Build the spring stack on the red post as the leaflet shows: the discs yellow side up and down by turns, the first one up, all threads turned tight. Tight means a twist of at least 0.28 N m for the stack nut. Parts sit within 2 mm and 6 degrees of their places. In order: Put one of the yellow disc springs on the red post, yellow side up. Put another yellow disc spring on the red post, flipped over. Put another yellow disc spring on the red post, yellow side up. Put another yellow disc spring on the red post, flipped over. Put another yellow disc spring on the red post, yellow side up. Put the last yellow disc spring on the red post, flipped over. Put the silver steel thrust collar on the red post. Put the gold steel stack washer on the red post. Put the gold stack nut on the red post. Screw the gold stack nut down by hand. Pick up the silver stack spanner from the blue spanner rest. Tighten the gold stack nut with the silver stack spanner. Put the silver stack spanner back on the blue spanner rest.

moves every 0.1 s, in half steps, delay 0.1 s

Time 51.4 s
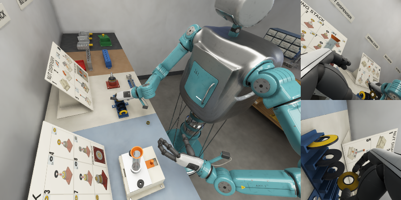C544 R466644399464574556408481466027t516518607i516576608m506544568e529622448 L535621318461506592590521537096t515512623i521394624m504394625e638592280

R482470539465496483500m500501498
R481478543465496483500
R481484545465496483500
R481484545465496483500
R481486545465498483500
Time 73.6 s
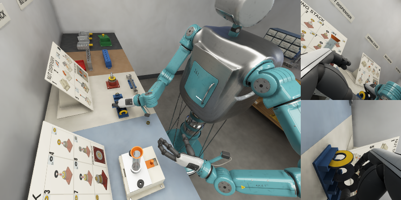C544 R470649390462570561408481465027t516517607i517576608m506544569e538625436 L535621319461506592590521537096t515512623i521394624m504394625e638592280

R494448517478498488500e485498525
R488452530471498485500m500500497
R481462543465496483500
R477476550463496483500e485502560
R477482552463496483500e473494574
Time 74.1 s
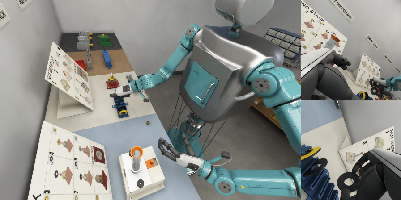C544 R467638396470586541407484467027t517517607i517576608m506544565e536625444 L535621319461506592590521537096t515512623i521394624m504394625e638592280

R477484552465496483500e478494571
R478484554465496483500e491498560
R478486554466498481500e500500551
R476484554463498483500
R477486552463496483500
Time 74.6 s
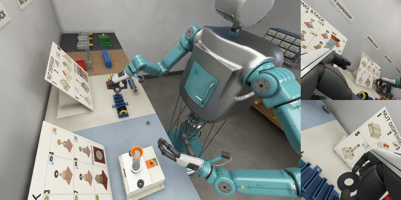C544 R461634409484598511406488469027t517517607i517576608m506544565e532624460 L535621319461506592590521537096t515512623i521394624m504394625e638592280

R477486552463496483500e497490553
R478488554465496483500
R476488554465496483500
R477488552463496483500
R477488552464496481500
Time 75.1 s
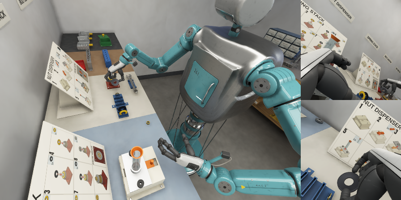C544 R456631421500598479405493468027t517517607i517576608m506544565e532622472 L535621319461506592590521537096t515512623i521394624m504394625e638592280

R478490554463496483500
R476490556465496483500
R475496560465496483500
R474498564465496483500
R473504567465496483500
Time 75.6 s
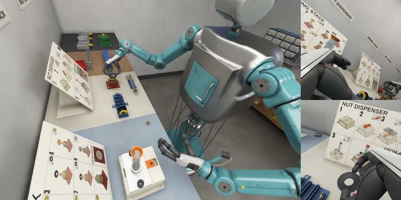C544 R450628435516585449406497467027t517517607i517576608m506544565e530619478 L535621319461506592590521537096t515512623i521394624m504394625e638592280

R473510566471498485500
R474512562474498487500
R483518545483498492500
R492524523493500496500
R499526504
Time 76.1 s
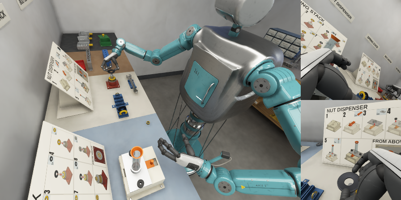C544 R445631449526569432407500464027t517517607i517576608m506544565e524612482 L535621319461506592590521537096t515512623i521394624m504394625e638592280

R500524498
R500520500
R500516500500500500500
R500510500
R500506500
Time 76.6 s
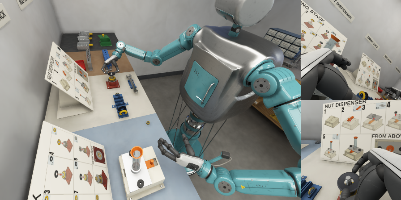C544 R445636449526569432406500465027t517517607i517576608m506544565e524613482 L535621319461506592590521537096t515512623i521394624m504394625e638592280

R500504500
hold
hold
hold
R500504500501500502500
R500508498503500505500
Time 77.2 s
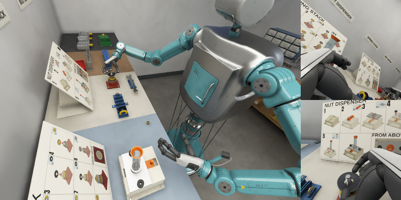C544 R445637449525569432406500465027t517517607i517576608m506544565e524613482 L535621319461506592590521537096t515512623i521394624m504394625e638592280

R500508498
R500506500
R500506500
R500504500
R500502500
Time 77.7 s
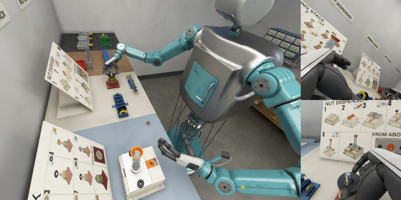C544 R445639449524570433406499465027t517517607i517576608m506544565e525614481 L535621319461506592590521537096t515512623i521394624m504394625e638592280

R500502500
hold
hold
hold
R500498502487500495500
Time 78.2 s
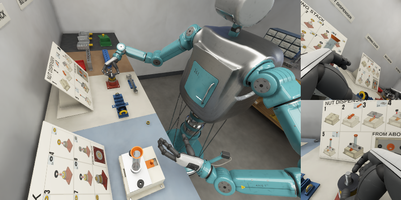C544 R445639449524570433406499465027t517517607i517576608m506544565e525614481 L535621319461506592590521537096t515512623i521394624m504394625e638592280

R499496504477500492500
R497496503481500493500
R500500502
R500502500
R500504500
